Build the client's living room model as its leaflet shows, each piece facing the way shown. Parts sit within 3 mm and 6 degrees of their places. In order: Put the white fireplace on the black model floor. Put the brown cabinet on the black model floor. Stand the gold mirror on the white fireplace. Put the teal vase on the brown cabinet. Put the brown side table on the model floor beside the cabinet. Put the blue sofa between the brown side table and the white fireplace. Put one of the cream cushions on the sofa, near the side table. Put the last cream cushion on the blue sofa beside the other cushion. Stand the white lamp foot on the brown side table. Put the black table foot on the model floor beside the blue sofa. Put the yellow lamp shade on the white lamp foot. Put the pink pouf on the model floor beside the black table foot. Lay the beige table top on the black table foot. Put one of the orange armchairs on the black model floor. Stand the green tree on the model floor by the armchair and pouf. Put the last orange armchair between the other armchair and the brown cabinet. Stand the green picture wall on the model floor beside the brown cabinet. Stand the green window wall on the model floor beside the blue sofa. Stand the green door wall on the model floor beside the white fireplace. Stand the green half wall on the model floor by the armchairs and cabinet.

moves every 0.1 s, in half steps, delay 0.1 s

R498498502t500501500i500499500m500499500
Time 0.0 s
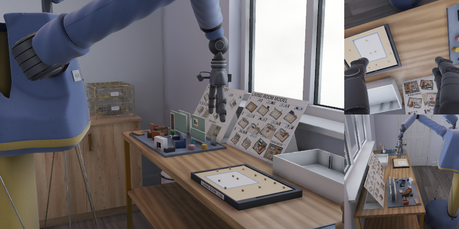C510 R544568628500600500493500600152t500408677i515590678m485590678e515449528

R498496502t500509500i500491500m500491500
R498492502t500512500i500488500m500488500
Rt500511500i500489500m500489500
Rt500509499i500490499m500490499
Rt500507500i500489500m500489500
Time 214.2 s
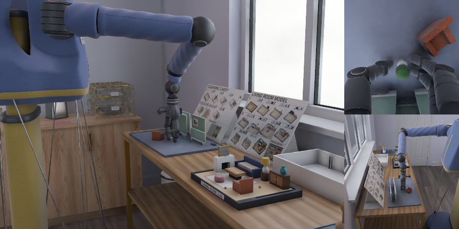C510 R497621745499600503469497595037t500469676i515530678m485529679e526488649

Rt500511500i500488500m500487499
Rt500512500i500488500m500487500
Rt500511500i500489500m500494500
Rt500504499i500497499m500497499
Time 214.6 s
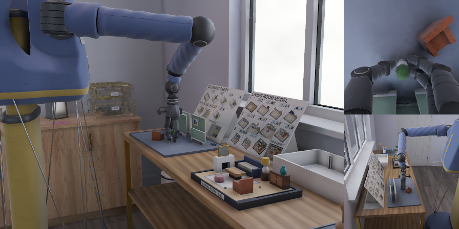C510 R497621745499600503469497595020t500478676i515521678m485520678e526488649

Rt500508497i500493497m500493497
Rt500513495i500490496m500488496
Rt500511496m500490497
R498496502
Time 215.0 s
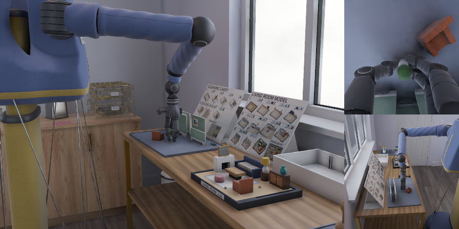C510 R497621745499600503469497595010t500483676i515516677m485515677e526488649

R498488502
R498478502
R498472502t500510496i500491497
R498474500
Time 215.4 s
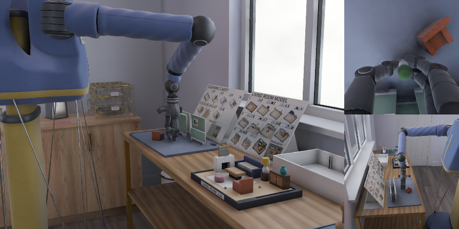C510 R497619745499600503469497595009t500484676i515516677m485515677e526487649

R498484500t500511496
Ri500490497m500491497
hold
Rt500512495
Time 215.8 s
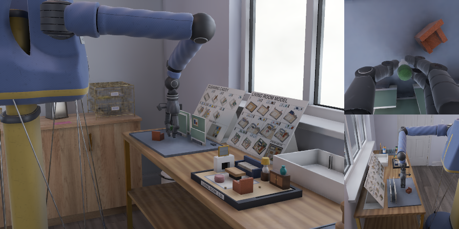C510 R497615745499600503469497595009t500484676i515516677m485515677e526485648

R498494500
R498472496t500511496
R501446484e503464478
R510430452e504444442
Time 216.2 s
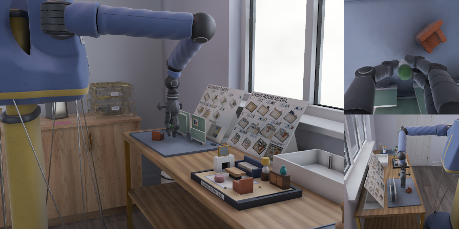C510 R497613744499600503469497595009t500484676i515516678m485514677e526484648

R520428417500502502500t500510496i500491497m500492497
R527448389t500509496i500492497m500493497
R529472375e488476367
R532490371498502502500e484482365
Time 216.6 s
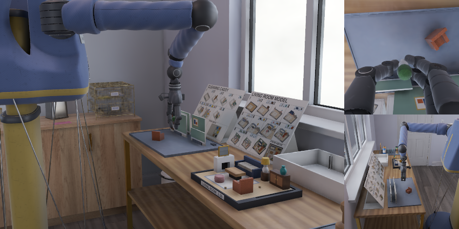C510 R501600728499600504470496595009t500484676i515516678m485514677e526473629

R531494373e474488365
R532496371e468490362
R528504369498502502500e460496366
R532494371
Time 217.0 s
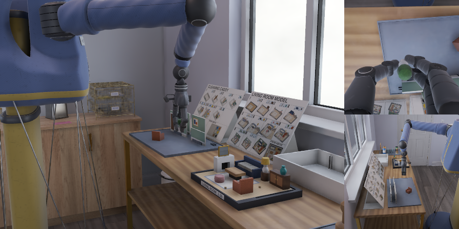C510 R508599700499600504470496595009t500484676i515516678m485514677e521470600

R530502371
R532496371e437496371
R532496371498502500500e433492379
R532498371498502502500e429494385
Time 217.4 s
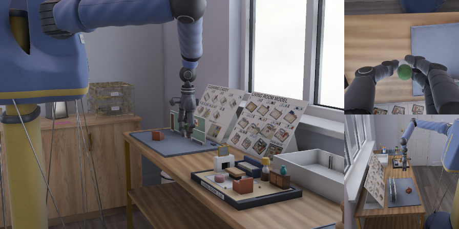C510 R515599672498600504471496596009t500484676i515516678m485514677e509468572

R531498373498502502500e427496393
R531496373e424498401
R530498371498502500500e424500411
R532498371e422500415
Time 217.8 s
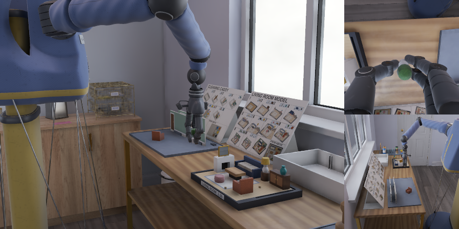C510 R522599644497600504472496596009t500484676i515516678m485514677e493467549

R531496373500502500500e423502425
R530496371e425506433
R531496373498502500500e430510441
R531498375e438508451
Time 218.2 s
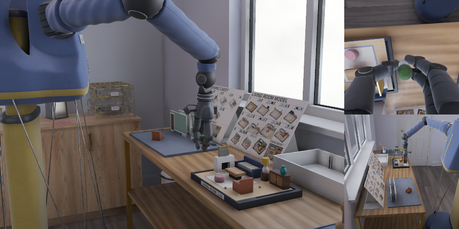C510 R529599616497600505474495596009t500484676i515516678m485514677e476467532

R527498383498502500500e448506462
R522496403e459506472
R517496425e473508483
R515498439e481504487
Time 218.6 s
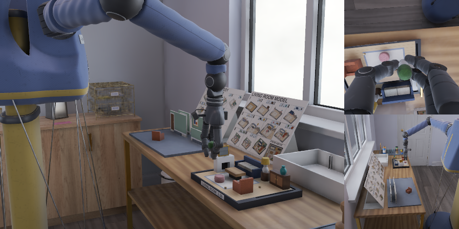C510 R535599591496600505475495597009t500484676i515516678m485514677e464468523

R514502445498502500500
R512506444
R512508444
R512512446
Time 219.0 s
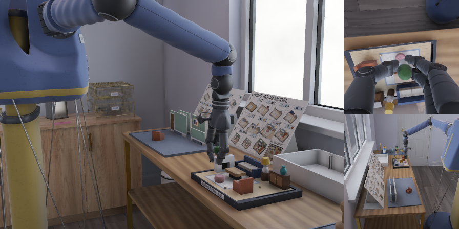C510 R539600577496600504476495597009t500484676i515516678m485514677e460469520

R514518449t500510496i500491496m500492497
R512528454
R510534460
R507540472e510522504
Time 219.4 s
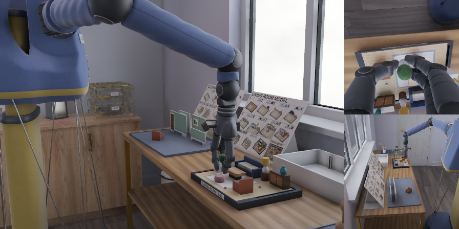C510 R542605566496600504476495597009t500484676i515516677m485514677e458471519

R505538484m500491497e512524505
R500524494t500511496i500490497
R500504500
hold
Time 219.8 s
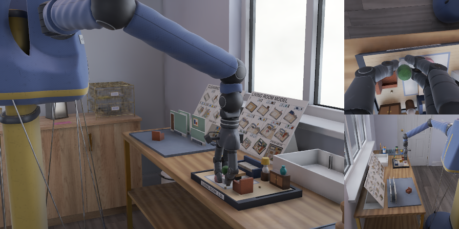C510 R543613562496600504476495597009t500484676i515516677m485514677e459475520

hold
hold
Rt500509496i500492497m500492497
R498500500m500493497
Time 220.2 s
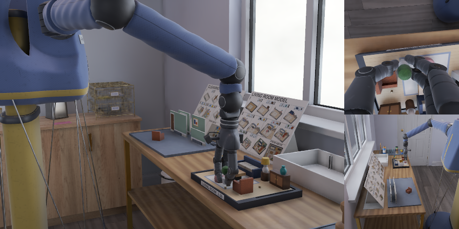C510 R544613562496600504476496597009t500484676i515516678m485514677e459475520

R498502498500500498500t500508497
R498504498
R498506500
R498508500
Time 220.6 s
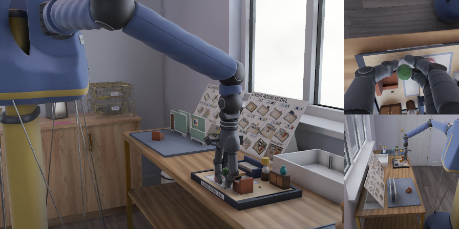C510 R544614561497600504476496597009t500483676i515516678m485514677e459475519

R498508502
R498508502
R498508502
R498506502
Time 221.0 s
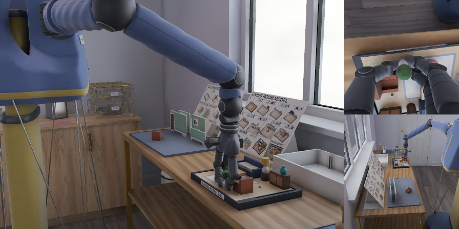C510 R544617561497600504476496597009t500483676i515516678m485514677e460476520

hold
Rt500509496m500492497
R498504502502500500500
hold
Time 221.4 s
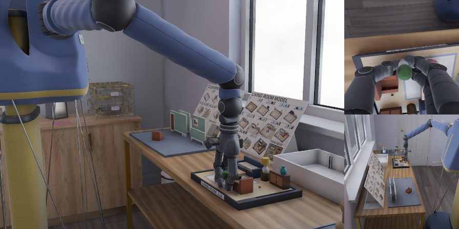C510 R544617561497600503476496597009t500483675i515516678m485514677e460476520

R498502502t500511496i500490496m500491496
Rt500505498i500495498m500495498
R498502502t500500501i500500501m500500501
Rt500498500i500502500m500502500
Rt500497500i500503500m500503500
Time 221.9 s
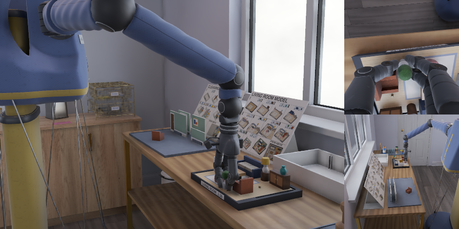C510 R544617561497600504476496597010t500483675i515517678m485515678e460476520

Rt500495500i500503499m500504499
Rt500490501i500509500m500510500
Rt500485502i500512500m500514500
Rt500483503i500509500m500514501
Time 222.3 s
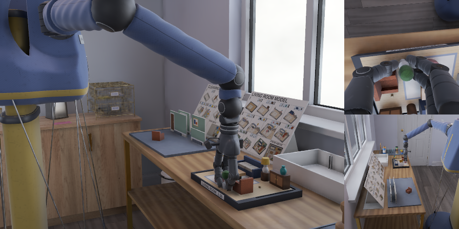C510 R544617561497600504476495597016t500481674i515521678m485519677e460476520

Rt500483503i500504500m500506501
Rt500485503m500500501
R496490498t500487503i500499500
R496468498t500489503m500498500
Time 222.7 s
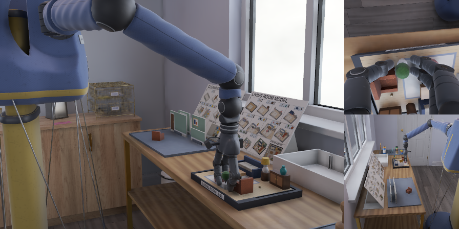C510 R544617561498600504476496597038t500469675i515529678m485531678e460476520

R496444500t500499501
R498430504t500508499
R493428512t500498499i500512500m500512500
R491434524500502502500
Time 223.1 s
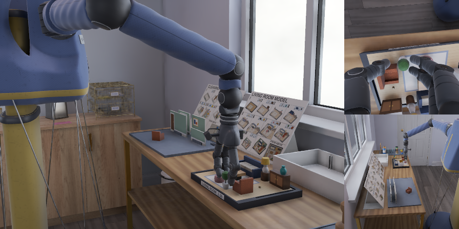C510 R544607561498600504476495597044t500462678i515528678m485529678e456474517

R480450551500506502500e504484504
R468474589498510500500
R459490618498512500500
R454496628500514502500
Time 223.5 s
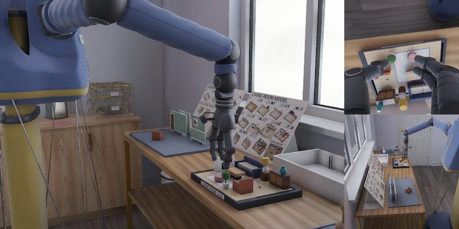C510 R540597572498600504480496598060t500458677i515540678m485540678e455471517

R454496628500514500500e543498528
R453498626500512500500e547494528
R455496626502512500500e552496536
R452498628502514502500
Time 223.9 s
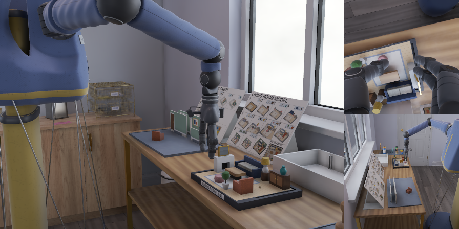C510 R531597599499600503489497599060t500458677i515540678m485541678e464471523

R455498626502514500500
R455498626502512500500e566502555
R455498626500512500500e575500567
R454496628500512500500e575504571
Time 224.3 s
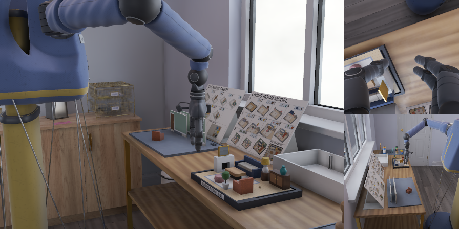C510 R522597626499600503500497600060t500458677i515540678m485541678e479471534

R452498628502512500500e575510581
R453496626502514500500e574510589
R455494626500514500500e576508597
R455498626500512500500e574512605
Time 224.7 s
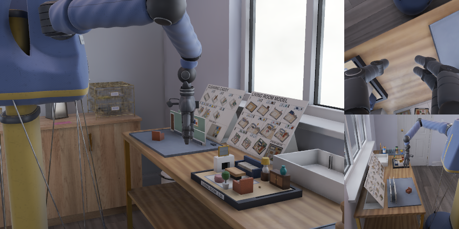C510 R512597653500600503509497600060t500458677i515540678m485541678e497471553

R455498626502512500500e569510613
R454498628502512500500e565510619
R453498626500512500500
R455498626500514500500
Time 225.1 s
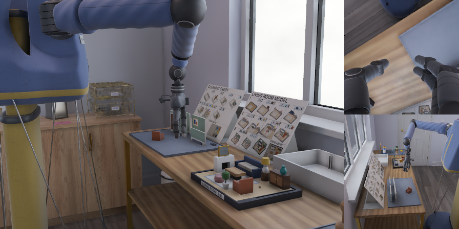C510 R503597680500600503519497598060t500458677i515540678m485541678e513472579

R455498626500514500500
R455498624500512500500
R454496628502512500500e528504639
R455498626500512500500
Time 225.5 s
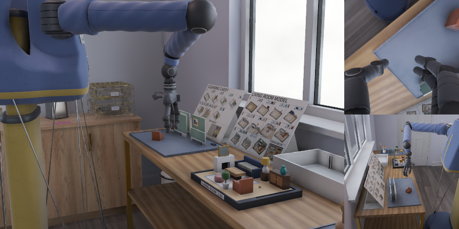C510 R494597707500600502529498596060t500458677i515540678m485541678e523477609

R453496626500512500500
R453498626500514500500e504520634
R457500624502514498500e496516632
R457504622502512498500e491516626
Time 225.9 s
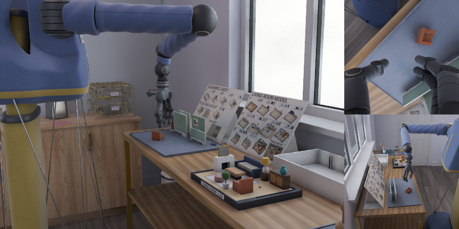C510 R485597734500600501538499593060t500458677i515540678m485541678e527478641

R462514598502510498500e488512604
R475530561500506500500e489498574
R489532526e494488536
R498516506502500500500
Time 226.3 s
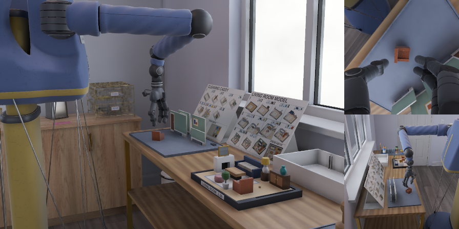C510 R477601755501600501545499589060t500458677i515540678m485541678e524479665

hold
hold
hold
R496516500
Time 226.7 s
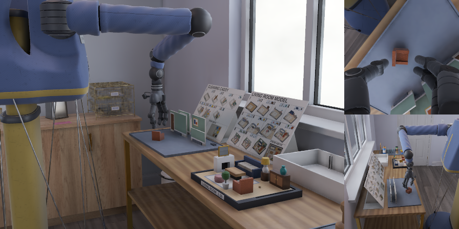C510 R477603755501600502545498589060t500458677i515540678m485541678e524478667

R496534498502500498500
R496544498
R498546498
R498546500e498532500
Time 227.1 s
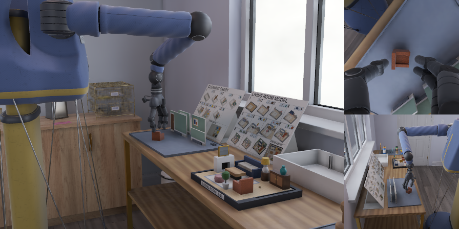C510 R477610755501600503545497589060t500458677i515540678m485541678e524483666

R498544500e498528500
R496536502
R498526500
R498514500
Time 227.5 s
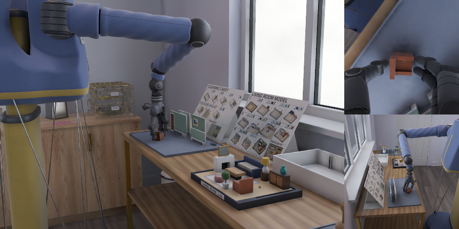C510 R477619755501600503545497589060t500458677i515540678m485541678e523490667

hold
R498502502
Rt500505500i500495500m500494500
hold
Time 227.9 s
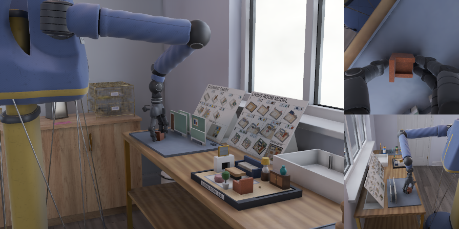C510 R477621755501600502545497589060t500458676i515540678m485541678e523491667

hold
Rt500505500i500495500m500494500
Rt500505500i500495500
Rt500505500
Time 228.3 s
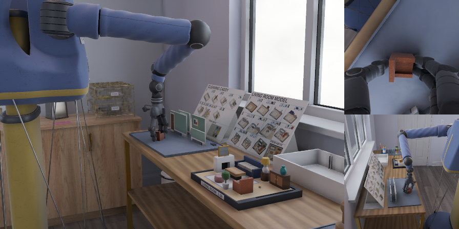C510 R477621755501600502545498589053t500460677i515536678m485535678e523491667

Rt500505500
Rt500501500i500499500
Rt500507498i500496499m500494498
Rt500512497i500491498m500490497
Rt500516496i500489497m500488497
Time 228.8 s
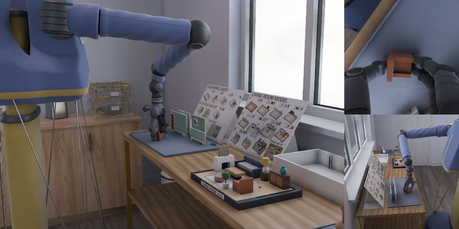C510 R477621755501600502545498589047t500462676i515532678m485531678e523491667

hold
R498496502t500516497
R498484502i500490498
R496474502t500515497
